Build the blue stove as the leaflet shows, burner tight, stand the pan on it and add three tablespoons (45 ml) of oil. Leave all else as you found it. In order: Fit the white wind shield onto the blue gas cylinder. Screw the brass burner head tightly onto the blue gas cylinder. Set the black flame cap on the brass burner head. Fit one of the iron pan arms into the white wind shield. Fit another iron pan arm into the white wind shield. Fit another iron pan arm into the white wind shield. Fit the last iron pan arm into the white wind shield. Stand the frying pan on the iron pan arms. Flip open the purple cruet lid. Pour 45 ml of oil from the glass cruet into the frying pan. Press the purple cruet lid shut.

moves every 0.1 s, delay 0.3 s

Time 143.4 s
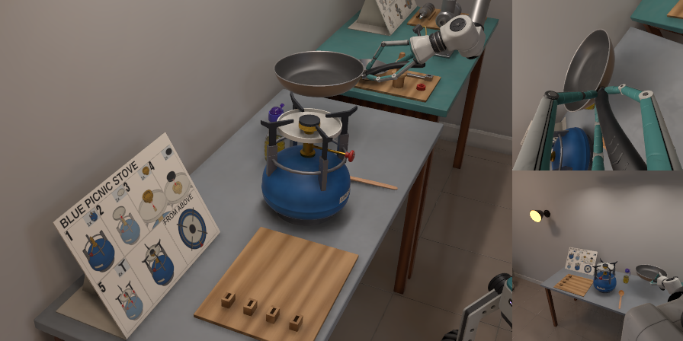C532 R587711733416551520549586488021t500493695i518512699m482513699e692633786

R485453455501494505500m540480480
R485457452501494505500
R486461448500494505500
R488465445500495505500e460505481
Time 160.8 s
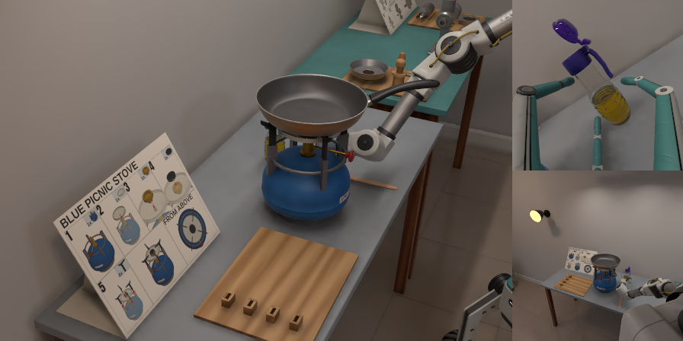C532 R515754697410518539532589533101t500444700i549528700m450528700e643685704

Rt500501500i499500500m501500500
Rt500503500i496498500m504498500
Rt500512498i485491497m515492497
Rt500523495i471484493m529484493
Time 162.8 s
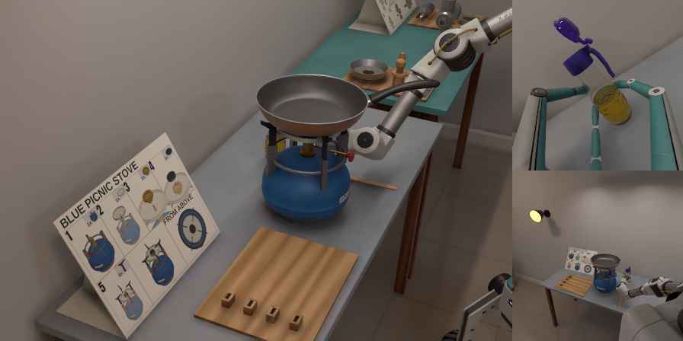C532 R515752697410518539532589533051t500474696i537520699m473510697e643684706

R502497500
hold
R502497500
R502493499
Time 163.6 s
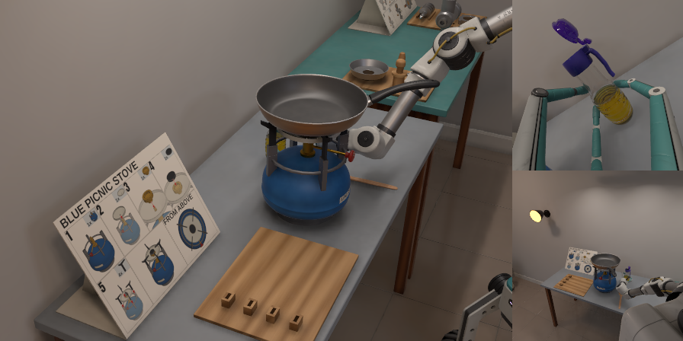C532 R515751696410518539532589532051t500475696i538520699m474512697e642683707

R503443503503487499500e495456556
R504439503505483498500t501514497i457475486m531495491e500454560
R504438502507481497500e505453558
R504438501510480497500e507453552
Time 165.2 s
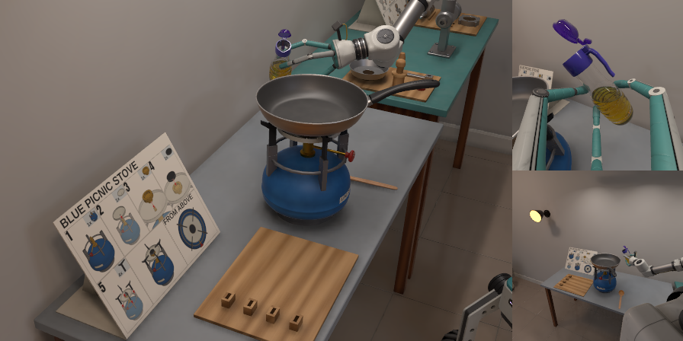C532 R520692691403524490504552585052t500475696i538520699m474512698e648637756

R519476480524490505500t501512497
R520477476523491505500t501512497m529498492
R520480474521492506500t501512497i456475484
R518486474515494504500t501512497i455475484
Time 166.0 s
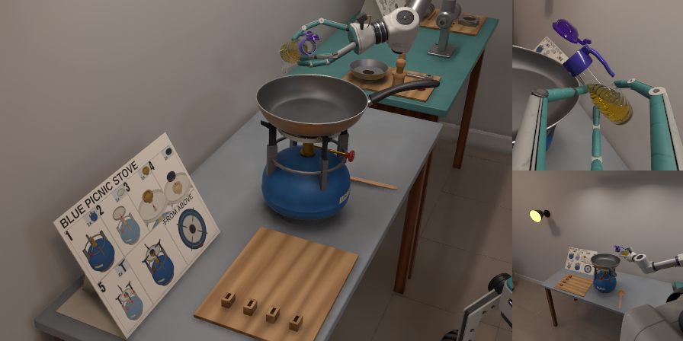C532 R531678677404522480480502598052t500475696i538520699m473512698e650628759

hold
Rt500523493i454470483m539489486
hold
Rt500523493i458460482m527502492
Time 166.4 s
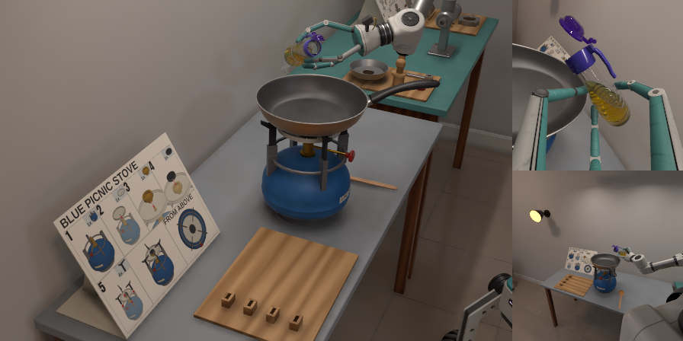C532 R533677673404522480479499598049t500477696i534523699m472504697e648628757

hold
Rt500524493i464455482m520508497
R502497498t500525492i466454482m521508496
Ri466453482m522508495
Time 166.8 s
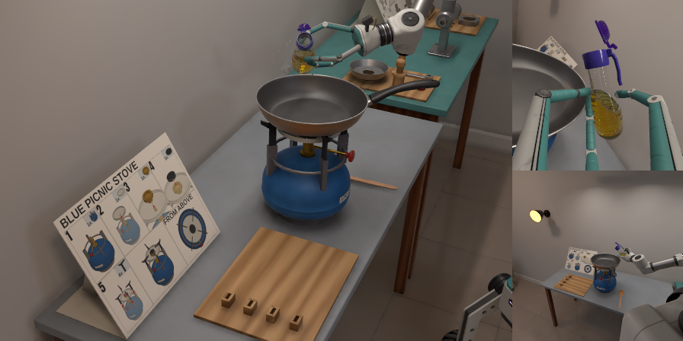C532 R533677673404522480479499598037t500482695i519535698m493485688e648628757

hold
Rt500526491i467452482m523507494
hold
hold
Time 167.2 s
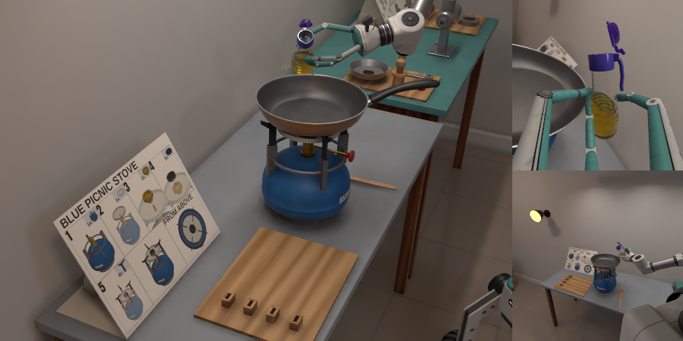C532 R533677673404522480479499598037t500483696i514537698m493484689e648628757

R502496500501499501500
R502494501503498503500
R501491501504496505500
R500490501506495507500i471449482
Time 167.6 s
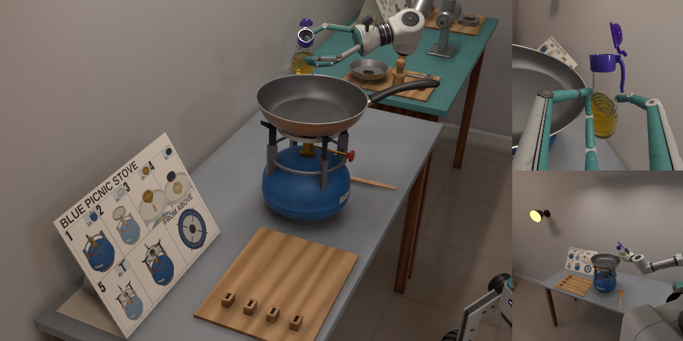C532 R533677673404522480479499598037t500483696i512538698m493483690e648628757

R499491501506495507500
R498493500507494507500i474447483
R497494499507494507500
R497495498507494508500
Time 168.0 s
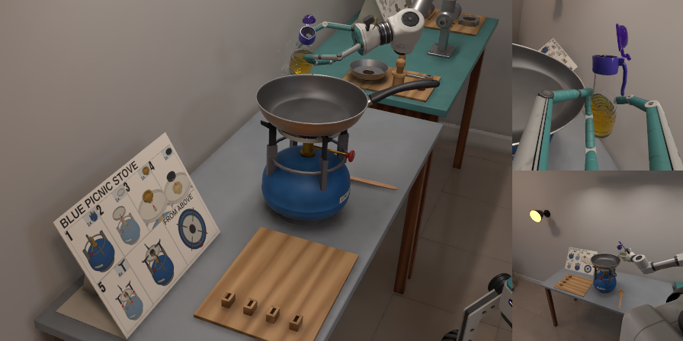C532 R533675673404518477476495597037t500484696i509539697m493483690e649628758

R497495498507494508500i475446483
R497496498507494508500
R496496498507494507500
R496497497506494507500i476445483
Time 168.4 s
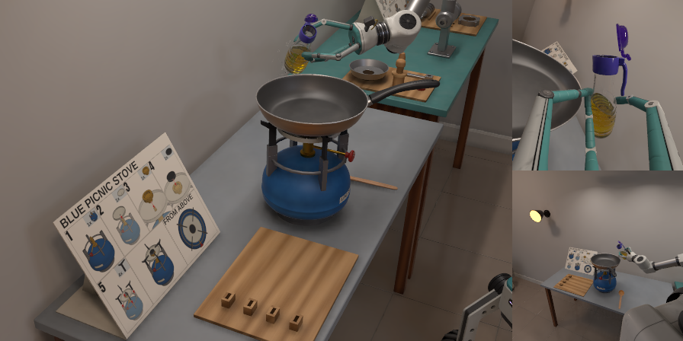C532 R531673673405512472470485594037t500484696i509539697m492483690e650629759

R496498497505495506500
R497499498505496505500i476444483
hold
Ri477443483
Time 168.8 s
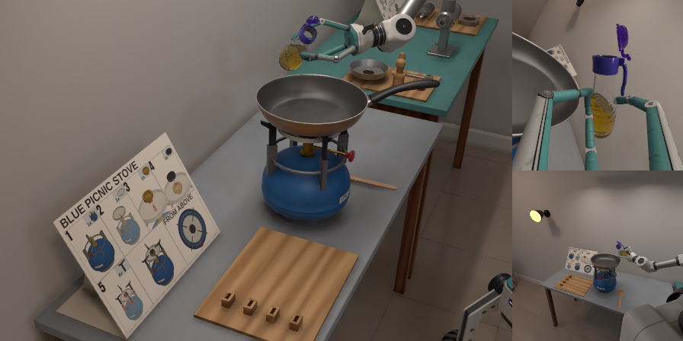C532 R529673672406506466465475591037t500484696i509539697m492483690e650630759

hold
hold
Ri478442483
hold
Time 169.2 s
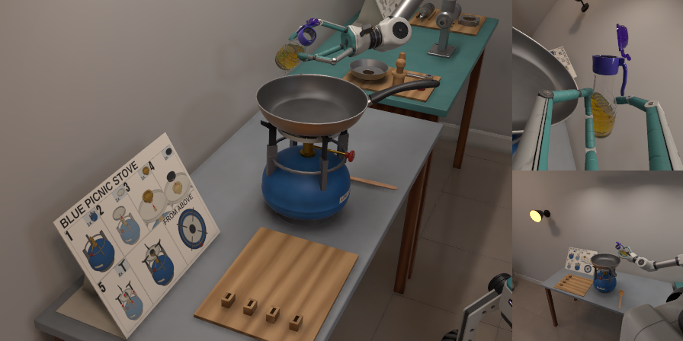C532 R528673672407504463463470588037t500484696i509539697m492483690e650631759

R502496498
Rt499525491i479441483
hold
hold
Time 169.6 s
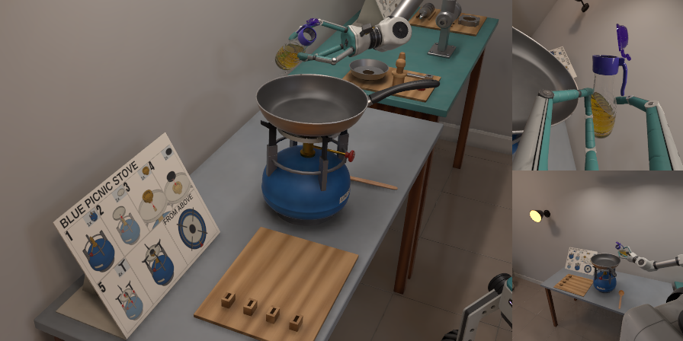C532 R528673672407504463463470588037t500484696i509539697m492483690e650631759

R501497499501499501500
R499497498503498502500t499525491i480440483
R496497497505496503500
R494497496507494504500e498506498
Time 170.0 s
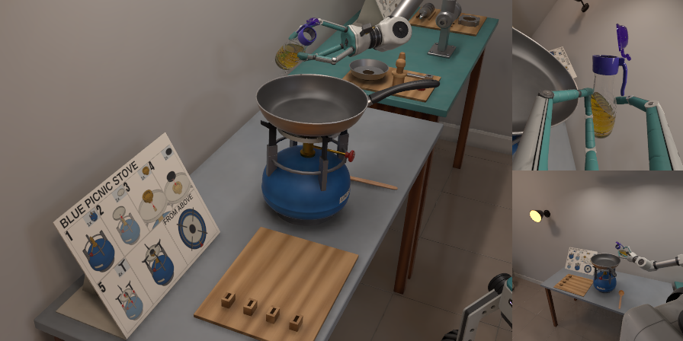C532 R528673672407504463463470588037t500484696i509539697m492483690e650631759

R493496495508493505500
R493497496509493505500t499525491i481439483
R493496496509494505500
R493497496509494505500
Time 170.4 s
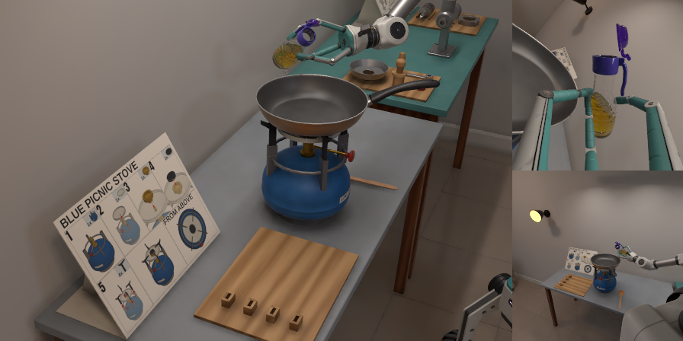C532 R527672671409503459461465585037t500484696i509539697m492483690e649631758

R493496496509494505500
R493497496509493504500t499525491i482438484
R493496495509493504500
R493497495509494504500t499525491i483438484
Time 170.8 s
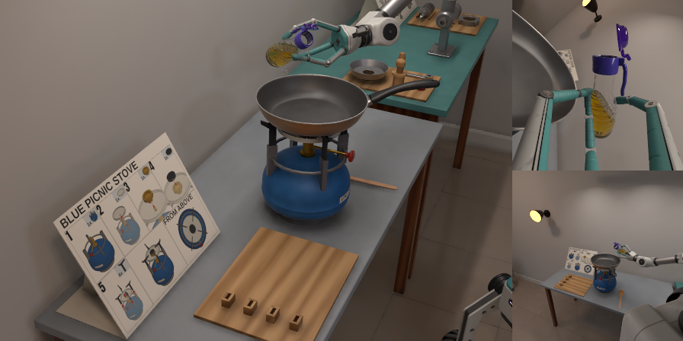C532 R524672669412502452457455578037t500484696i509539697m493483690e648632757

R495497496508495504500t499525491
R496497498506496503500t499525491
Rt499526491i484437484
Rt499526491
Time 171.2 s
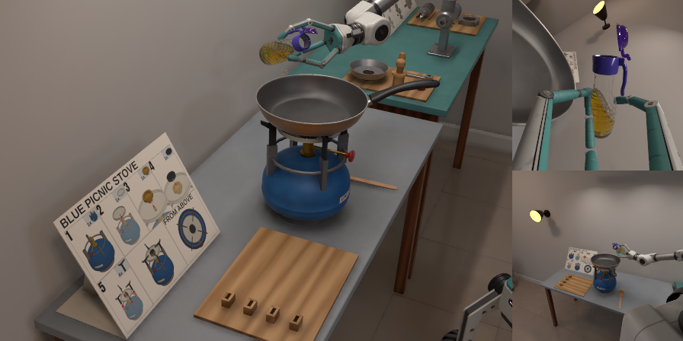C532 R521672667416503446453445569037t500484696i509539698m493483690e646630755

R502497499501500500500t499525491
Rt499525490
Rt499526490i485436484
R503498498501500501500t499526490
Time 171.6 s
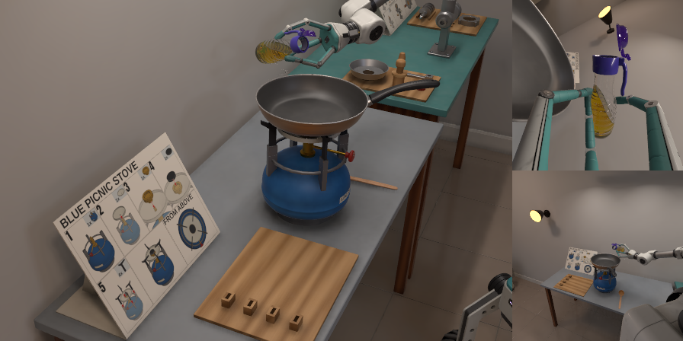C532 R519672667418504443452440565037t500484696i509539698m493483690e645628753

R503497497502500502500t499526490
R504496496505500504500t499526490
R504494496507500506500t499526490i486436484
R505494497509500508500t499526490
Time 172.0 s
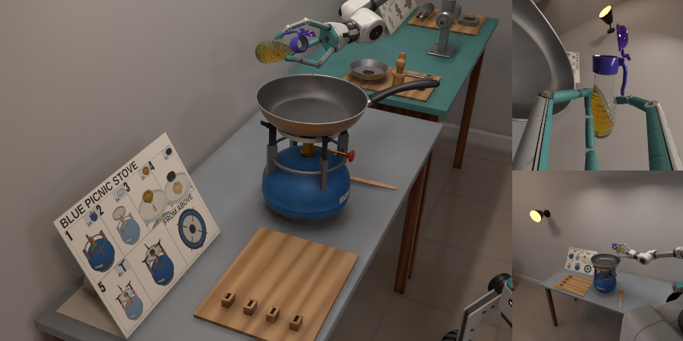C532 R519672667418504443452440564037t500484696i509539698m493483690e645628753

R504493498510500509500t498526490
R503493498510499510500i470449482m525507493
R502491498510499510500
R502490498510500509500
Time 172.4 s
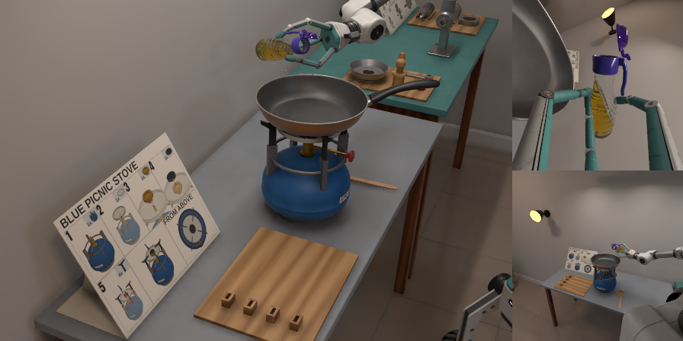C532 R520671666418503443456433560037t500484696i509539698m493483690e645628753

R502490499509500508500
R502491499507500506500
R503494499504500504500
hold
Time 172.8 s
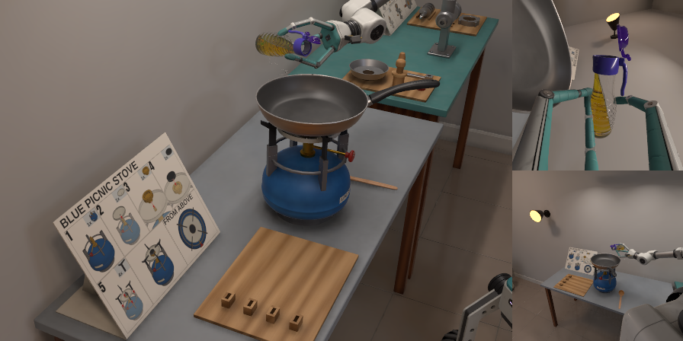C532 R520669666418501443463422551037t500483696i508539698m493483690e646629754

hold
hold
hold
hold
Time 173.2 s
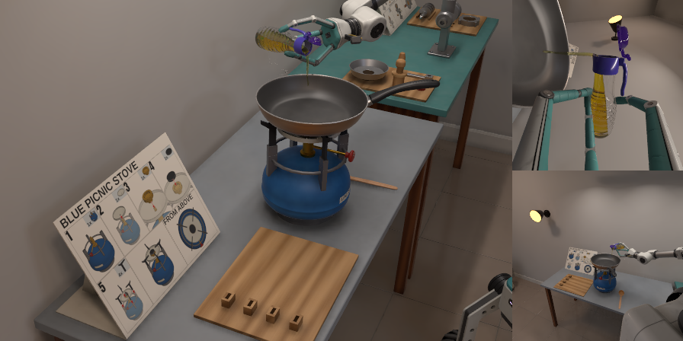C532 R520667666418500443468417546037t500483696i508539698m493483690e646628754

hold
R503498498
hold
hold
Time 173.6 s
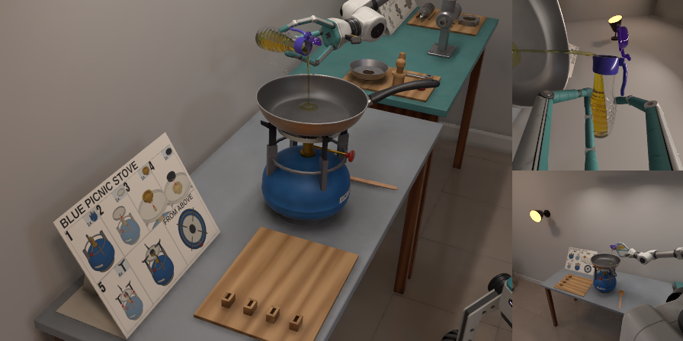C532 R520667666418500443468417546037t500483696i508539698m493483690e646629754

hold
hold
R502498499
hold
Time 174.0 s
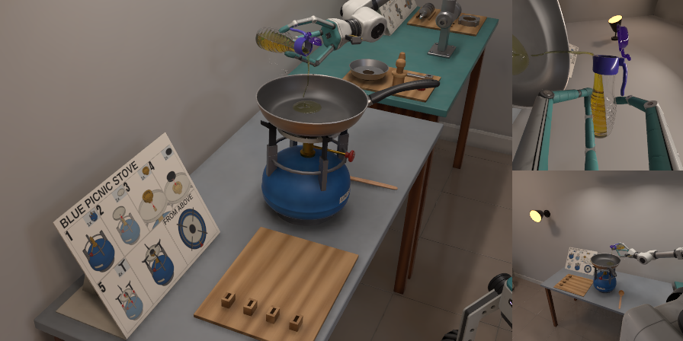C532 R520668666418500443468418546037t500483696i508539698m493483690e646629754

hold
hold
hold
hold
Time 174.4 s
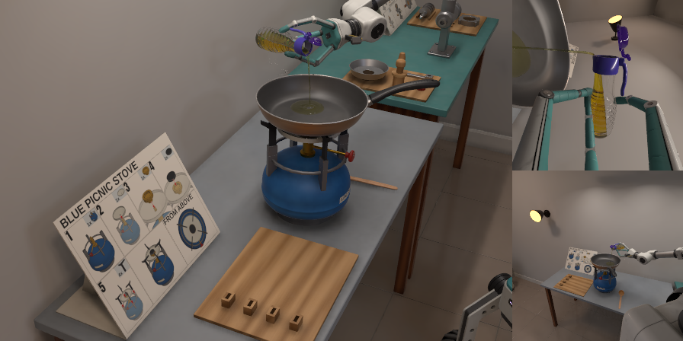C532 R520668666418500443468418546037t500483696i508539698m493483690e646629754

hold
hold
hold
hold
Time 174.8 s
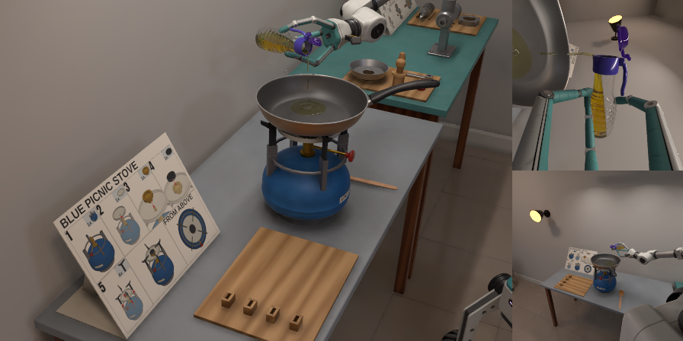C532 R520668666418500443468418546037t500483696i508539698m493483690e646629754

R503496499
hold
hold
R502497498
